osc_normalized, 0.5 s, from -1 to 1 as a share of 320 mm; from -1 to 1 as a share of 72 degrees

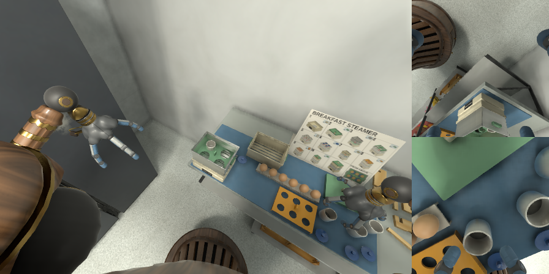R 421 -556 914, 4 -5 -100, -100 9 -5, 179, tips 0 -141 158, 140 0 160, 0 57 179, -58 -1 179. L 419 476 1095, 9 -26 -96, 44 88 -20, 195, tips 0 110 179, 110 0 179, 0 -110 179, -110 0 179. Base. Camera 106 16 1689, 60 14 -79, 22 -98 0

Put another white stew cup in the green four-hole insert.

[-0.003, 0.013, -0.032, 0.000, 0.000, 0.000, -0.83, 0.000, 0.000, 0.000, 0.000, 0.000, 0.000, 0.000, 0.000, 0.000, 0.000, 0.000, 0.000, 0.000, 0.000, 0.000, 0.000, 0.000, 0.000, -1.00, 0.000, 0.000, 0.000, 0.000, 0.000, 0.000, 0.000, 0.000, 0.000, 0.000, 0.000, 0.000, 0.000, 0.000, 0.000]
